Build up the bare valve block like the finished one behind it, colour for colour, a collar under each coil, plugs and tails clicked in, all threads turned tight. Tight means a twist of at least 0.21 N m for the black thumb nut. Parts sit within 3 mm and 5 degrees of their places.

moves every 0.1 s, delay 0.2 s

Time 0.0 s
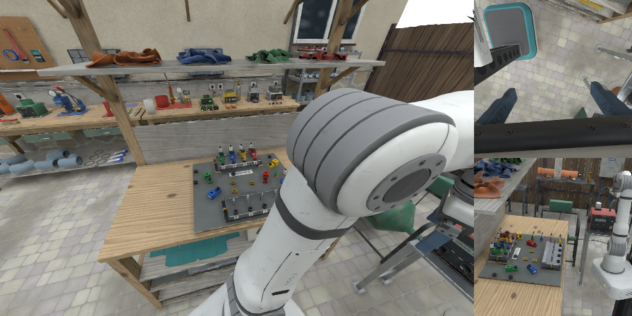C535 R615594301499600500581501559110e526519282

hold
B498500496
B492500487
B483500472
R502500497 B475501455
B468501439
B462503425
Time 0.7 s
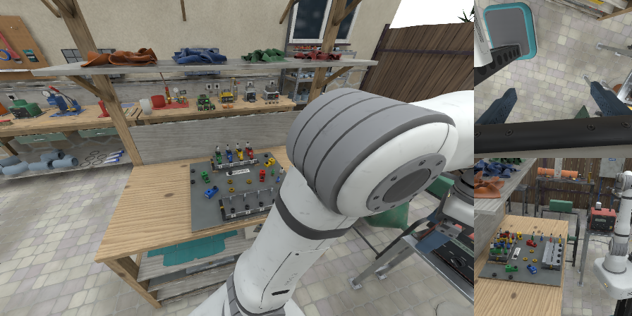C535 R615594301499600500581501559110e526519282

B457504413
R500500497 B454505405
B452507401
B451509401
B454510408
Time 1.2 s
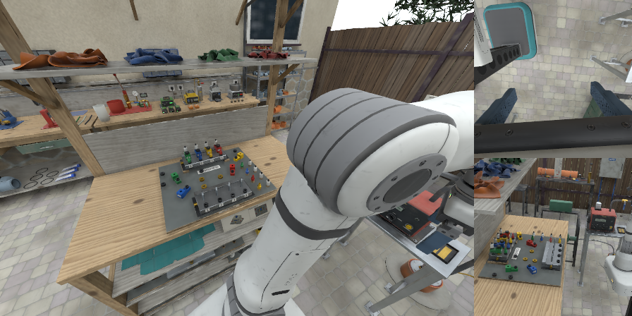C536 R615594301499600500581501559110e526519281

B460510418
B465514438
B470518461
R498498498 B479518470
R499500505 B487520486
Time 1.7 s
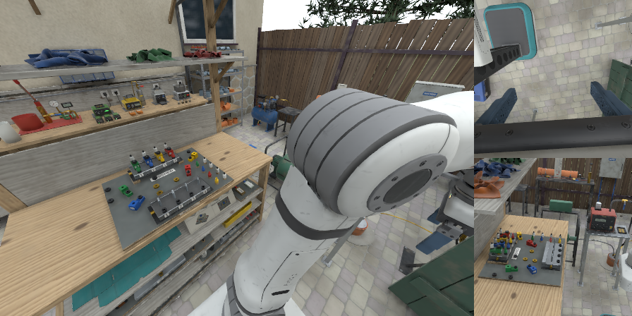C535 R615594301499600500581501559110e525519283

hold
R497499500 B503523508
B512522504
B522521491
B530518482
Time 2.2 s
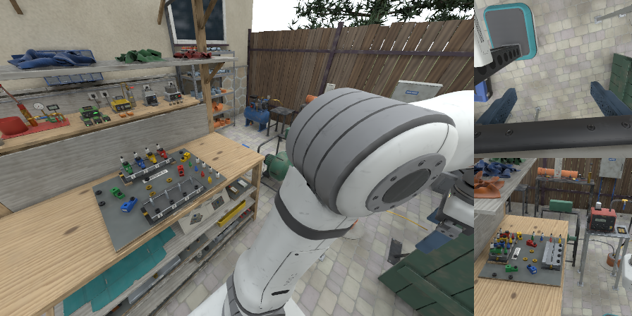C535 R615594302499600500581501559110e527519281

B537518480
R499500501 B544517480
B549516480
B553515479
B554514479
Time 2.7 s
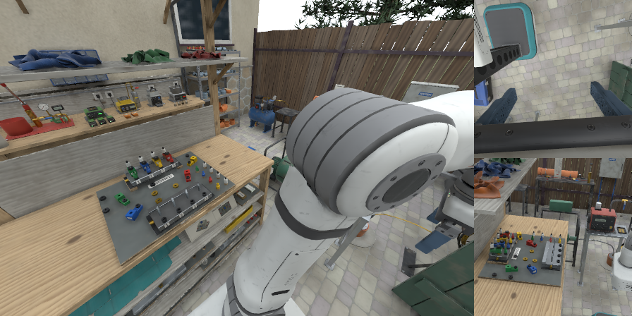C535 R615594301499600500581501559110e526519282

B554513479
B552513478
B548512478
B542511478
B535511478
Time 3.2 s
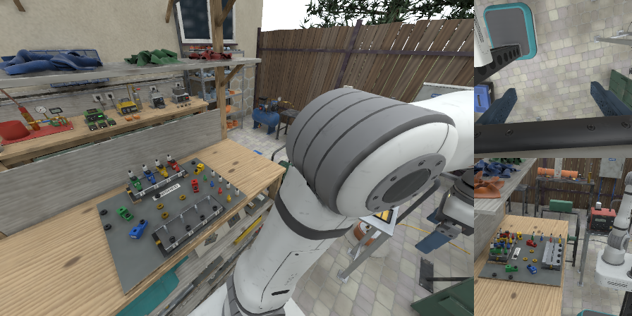C535 R615594301499600500581501559110e526519281

B527510478
B518510478
B509510478
hold
hold
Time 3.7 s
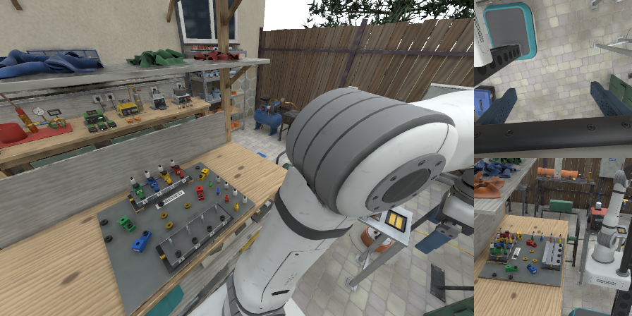C535 R615594301499600500581501559110e527519281

R501500501
hold
hold
hold
hold
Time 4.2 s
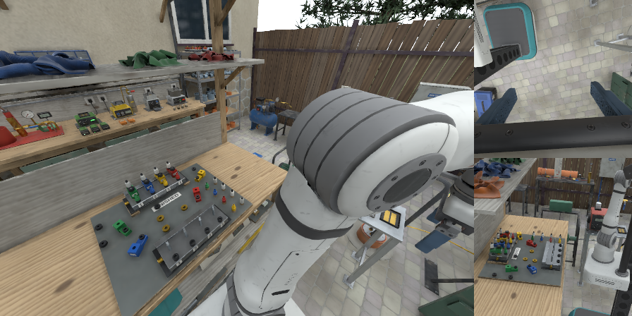C535 R615594302499600500581501559110e526519282

hold
R493498503 B500500500
R485496507500500500460
R472499513500499500460
R462504516500499500460
R455508520500499500460
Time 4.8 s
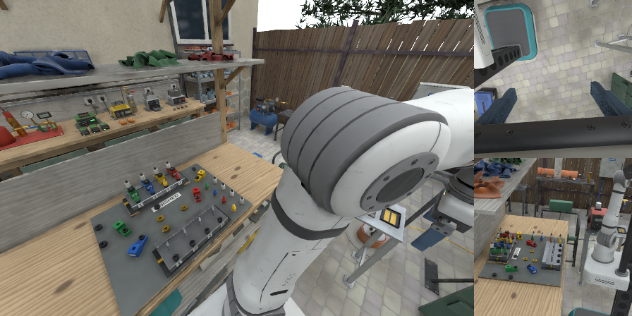C535 R611593303499600500581501559110e521518281

R450510522500499500460
R449513523500498500461
R450513522
R450514522501499501500
R450514522501499501500
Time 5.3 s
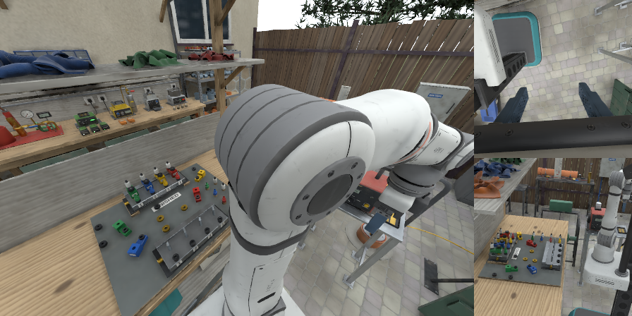C535 R587598314500600499579500561066e504518275

R450515523
R450515523500498501500
R450516523
R450516523501499501500
R450516523501499501500
